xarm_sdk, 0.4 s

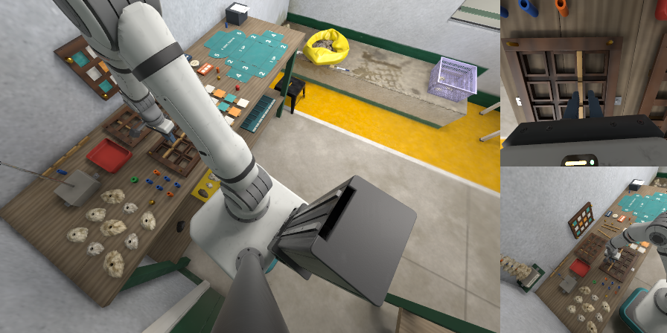R 491 6 874, 0 0 -100, 97 24 0, 16. Base. Camera -39 103 1486, 26 -32 -91, -77 -63 0
arm.set_servo_cartesian([491.2, 5.9, 873.8, -179.8, 0.2, 104.1])
arm.set_gripper_position(126)
base.move(0.0, 0.0, 0.0)

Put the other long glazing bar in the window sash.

arm.set_servo_cartesian([539.3, 57.4, 891.2, -176.6, -0.1, 133.8])
arm.set_gripper_position(138)
base.move(-0.2, 0.0, 0.0)
